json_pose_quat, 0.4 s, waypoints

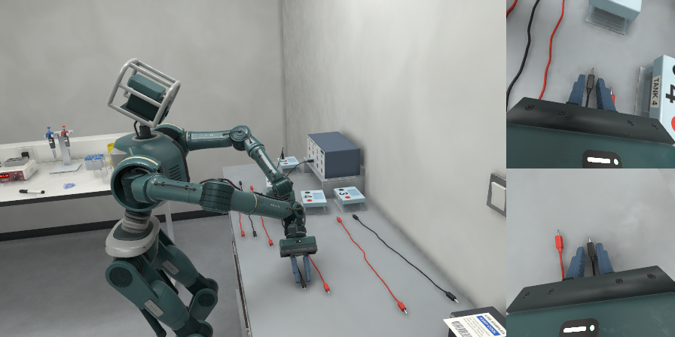R 547 -375 20, 8 -71 -70, -99 -11 0, 22. L 497 128 19, -6 70 -72, 100 9 0, 22. Base. Camera 462 -1428 765, -4 94 -34, 100 2 -6
{"right": {"position": [0.547, -0.375, 0.020], "rotation": [0.257, 0.686, -0.617, 0.287], "gripper": 0.022}, "left": {"position": [0.497, 0.128, 0.019], "rotation": [0.278, -0.623, -0.685, -0.254], "gripper": 0.022}, "base": [0.000, 0.000, 0.000]}

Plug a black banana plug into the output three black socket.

{"right": {"position": [0.547, -0.375, 0.014], "rotation": [0.254, 0.687, -0.618, 0.286]}, "left": {"position": [0.497, 0.128, 0.013], "rotation": [0.278, -0.623, -0.685, -0.255]}}
